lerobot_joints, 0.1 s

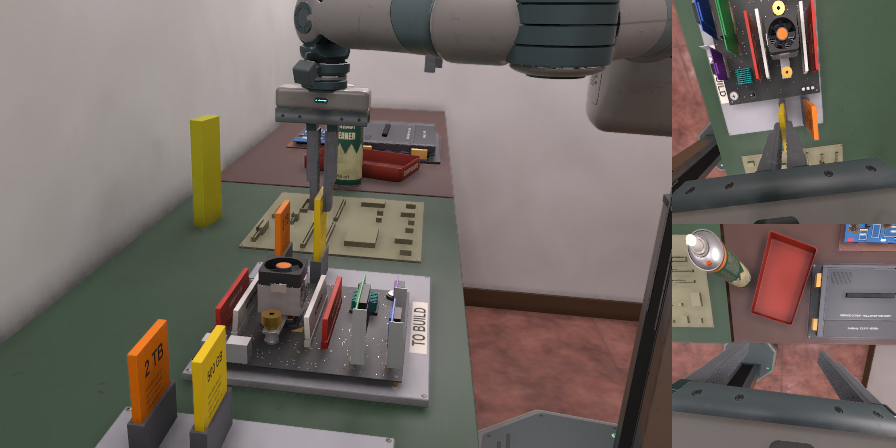R joints 104 59 -86 124 -75 99 -113, 474 -297 270, 0 0 -100, 0 -100 0, 128. L joints 87 73 -89 108 -92 89 -47, 526 472 131, 0 0 -100, 99 14 0, 8. Torso joints 778. Base. Camera 266 1342 411, 25 -91 -33, -96 -27 3
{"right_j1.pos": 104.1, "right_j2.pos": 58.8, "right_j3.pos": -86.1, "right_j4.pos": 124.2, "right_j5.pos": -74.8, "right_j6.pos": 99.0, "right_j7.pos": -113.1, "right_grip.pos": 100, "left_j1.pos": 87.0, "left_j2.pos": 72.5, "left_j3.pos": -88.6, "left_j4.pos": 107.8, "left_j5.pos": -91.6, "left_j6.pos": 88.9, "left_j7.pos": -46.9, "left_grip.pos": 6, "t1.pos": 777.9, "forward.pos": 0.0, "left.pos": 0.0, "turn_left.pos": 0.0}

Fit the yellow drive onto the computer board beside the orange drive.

{"right_j1.pos": 104.1, "right_j2.pos": 58.7, "right_j3.pos": -86.1, "right_j4.pos": 124.1, "right_j5.pos": -74.8, "right_j6.pos": 99.0, "right_j7.pos": -113.1, "right_grip.pos": 100, "left_j1.pos": 86.1, "left_j2.pos": 72.6, "left_j3.pos": -89.0, "left_j4.pos": 107.7, "left_j5.pos": -92.2, "left_j6.pos": 87.8, "left_j7.pos": -47.0, "left_grip.pos": 0, "t1.pos": 777.5, "forward.pos": 0.0, "left.pos": 0.0, "turn_left.pos": 0.0}
